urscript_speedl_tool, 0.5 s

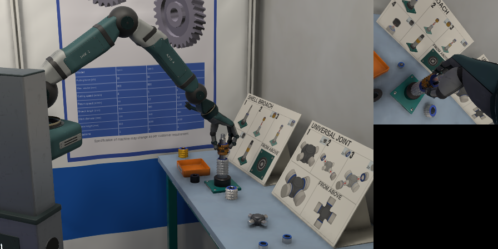R 128 583 1844, 1 100 -1, 91 0 41, 37, tips 15 20 124, 22 72 125, 4 72 125. Camera 746, 0 26 96, 100 1 0

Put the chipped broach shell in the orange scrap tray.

speedl(in_tool([-0.002, 0.001, -0.134, 0.00, 0.00, 0.00]), a=5)
rq_move(196)
set_thumb([-0.001, 0.002, 0.000])
set_index([0.000, 0.000, 0.000])
set_middle([0.000, 0.000, 0.000])
